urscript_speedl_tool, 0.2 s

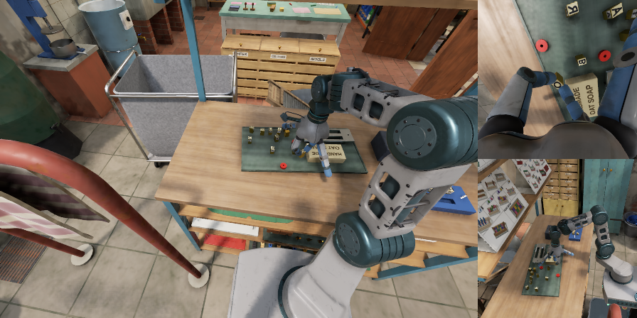R 239 556 470, 0 100 2, 90 -1 44, 14, tips 0 -16 157, 127 0 136, 0 17 157, -128 0 135. Base. Camera 651, 0 79 61, 100 0 0

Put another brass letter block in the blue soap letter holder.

speedl(in_tool([-0.131, 0.131, -0.045, 0.02, -0.02, -0.28]), a=5)
rq_move(255)
set_thumb([0.000, 0.000, 0.000])
set_index([0.000, 0.000, 0.000])
set_middle([0.000, 0.000, 0.000])
set_ring([0.000, 0.000, 0.000])
set_base([0.000, 0.000, 0.00])
